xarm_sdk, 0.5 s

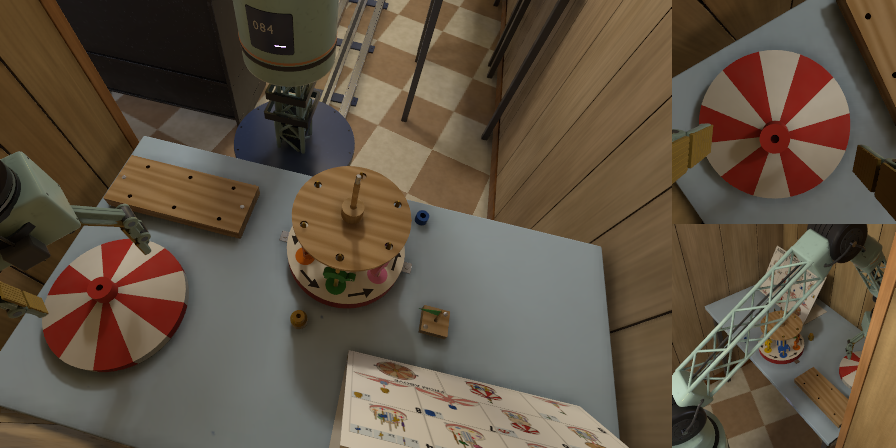R 866 -42 126, -3 1 -100, -80 60 3, 160. Camera 994 367 733, -48 -8 -88, -25 97 5
arm.set_servo_cartesian([865.6, -41.9, 126.0, 178.3, -0.4, -126.8])
arm.set_gripper_position(772)

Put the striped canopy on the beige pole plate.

arm.set_servo_cartesian([873.3, -48.6, 94.0, 180.0, -0.1, -126.8])
